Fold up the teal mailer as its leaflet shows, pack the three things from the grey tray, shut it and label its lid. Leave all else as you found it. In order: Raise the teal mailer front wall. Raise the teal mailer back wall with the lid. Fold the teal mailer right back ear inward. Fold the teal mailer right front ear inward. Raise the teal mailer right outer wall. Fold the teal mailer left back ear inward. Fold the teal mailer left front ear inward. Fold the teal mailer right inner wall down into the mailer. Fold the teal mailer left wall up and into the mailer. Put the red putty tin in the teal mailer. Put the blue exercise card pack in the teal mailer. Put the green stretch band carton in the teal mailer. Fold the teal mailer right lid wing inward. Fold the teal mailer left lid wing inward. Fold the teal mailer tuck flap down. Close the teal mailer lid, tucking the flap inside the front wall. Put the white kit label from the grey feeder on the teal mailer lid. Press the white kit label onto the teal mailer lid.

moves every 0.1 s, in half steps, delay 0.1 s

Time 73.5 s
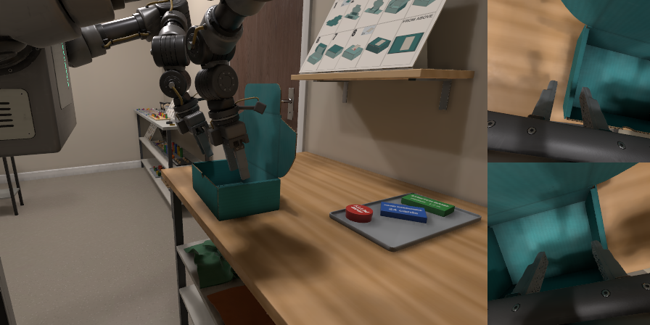C515 R499547416522597510539500408066e510447360 L472545461534593515540500408035e442444502

R552476371495500511500 L451486587498500504500e422494593
R570492374494498513509 L455500585500500504500
R589506386492498513500 L471506557
R601514402495500511503 L489504521
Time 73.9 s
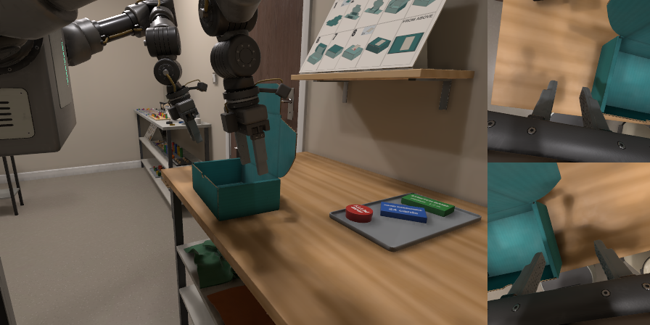C515 R508542393516599507540500408075e513446336 L463542476532594514540500408035e430444516

R616524426495500511500e502530438
R630530456495500511500e506526485
R633536500495500511500
R628538538495500509500
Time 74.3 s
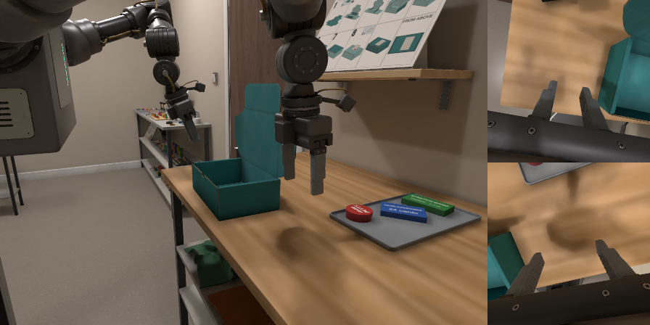C515 R531546377507600504540501408078e513452321 L462542479532594514540500408035e428445518

R616538569495500505500
R602536585495500505500e504546664
R580532589e490544662
R560524584
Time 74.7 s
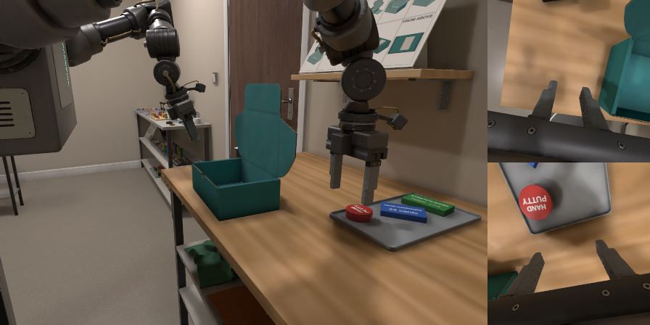C515 R558554390499600500540501408078e516463353 L462543479531594514540501408035e428444518

R549522577
R533516559
R516508534
hold
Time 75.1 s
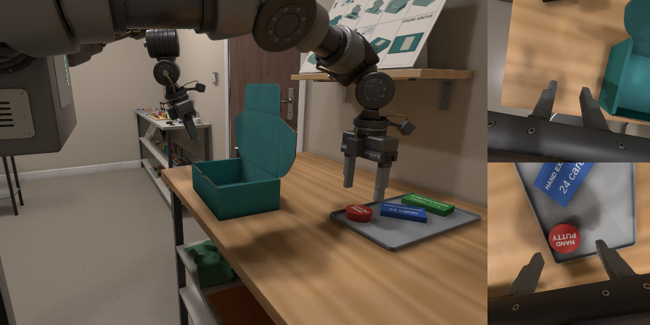C515 R566558402499600500540501408078e511472371 L462543479531594514540500408035e428445518

hold
hold
hold
hold
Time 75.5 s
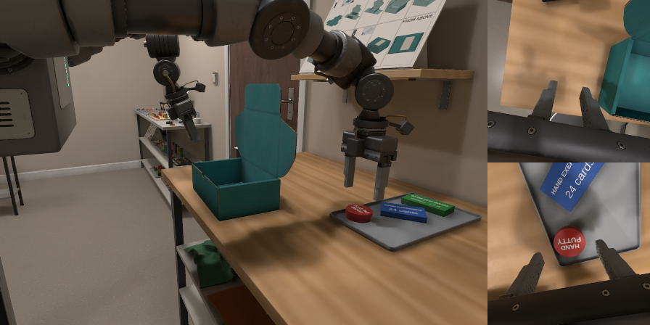C515 R567558404500600500540500408078e511474374 L462543479531594514540500408035e428445518

R496500501 L498498502
hold
L498498500
hold
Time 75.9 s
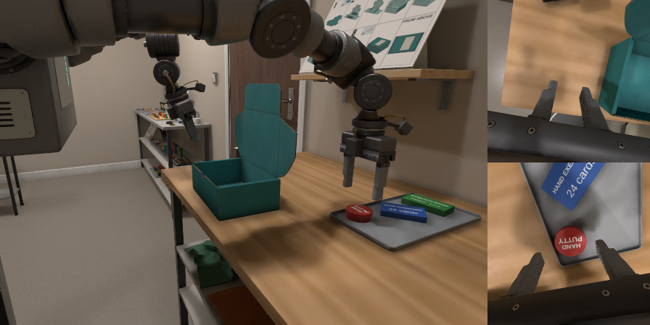C515 R566558404500600500540500408078e511473373 L462542479531594514540500408035e427444519

R500500500
hold
R498498498
R497500494 L499500496 B501500502
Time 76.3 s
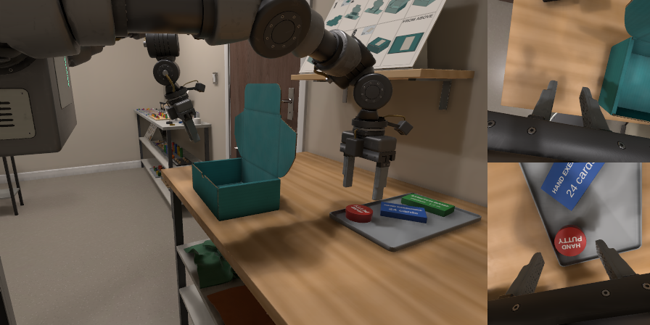C515 R566558404500600500540500408078e511473373 L462542479531594514540500408035e427444519

R496500487 L497500492 B503500505
R492500485500502500500 L497500490500502500500 B505500509
R490500481 L495500489 B507500512
R485500474500502500500 L496500485498504500500 B508500515
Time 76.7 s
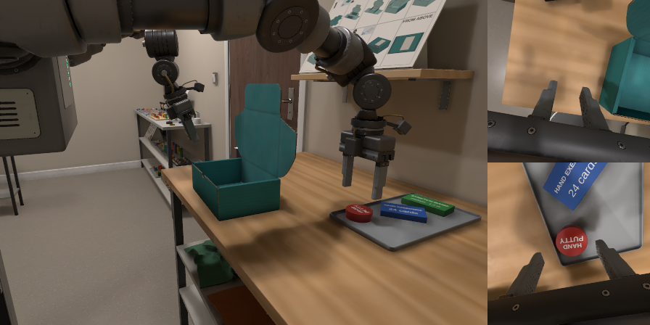C515 R566558405500600500541500409078e513471371 L461542480531594515541500409035e428444519

R482500464500504500500 L497500479498504500500 B510500517
R482498453500506500500 L497500473500506500500 B511500519
R484498448500506500500 L500500470500506500500 B512500521
R483500441500508502500 L500500468500508500500 B512500522
